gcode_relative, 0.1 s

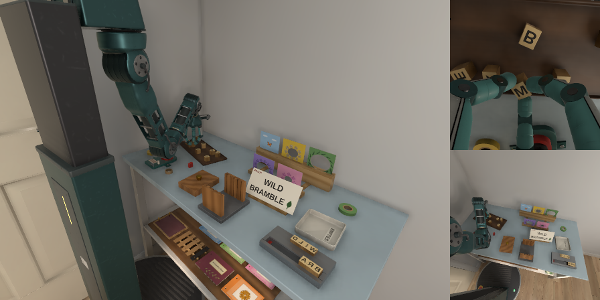R 477 139 50, 0 0 -100, -72 -69 0, 18, tips 0 -21 152, 9 5 152, -18 10 152. Camera -330 -689 538, 72 55 -42, 62 -79 2

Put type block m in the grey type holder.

G91 G1 X7.4 Y-18.9 Z10.7 A0.0 B2.1 C-0.5 S2.7
